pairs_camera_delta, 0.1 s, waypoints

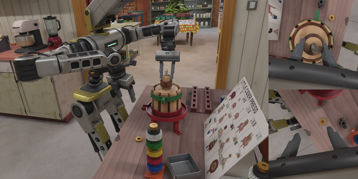R -35 34 922, 24 76 61, 80 21 -57, 66. L 155 -63 1003, -5 100 5, -96 -7 29, 40. Base. Camera 1394, -6 -91 -41

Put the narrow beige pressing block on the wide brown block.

R: position x=+26 y=+79 z=+29 rotation rx=-1.6 ry=+0.6 rz=+1.4 grip=-11 | L: position x=+0 y=+2 z=+1 rotation rx=+0.4 ry=+0.5 rz=-0.1 grip=+18 | base forward=+0 left=+0 turn_left=+0.0
